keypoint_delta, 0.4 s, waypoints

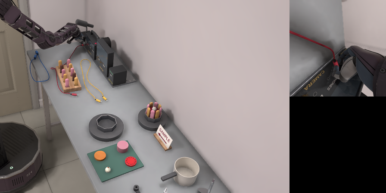R -267 1247 1960, 69 71 10, -47 34 81, 3, tips 14 28 90, 16 48 91, 5 38 53, -9 36 47, -19 35 43. Base. Camera 1295, 7 64 76, 99 -11 0

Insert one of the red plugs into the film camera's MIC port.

R504501501498502503502499495t501510495i502490495m500500500r500500500l501500501 B500500500
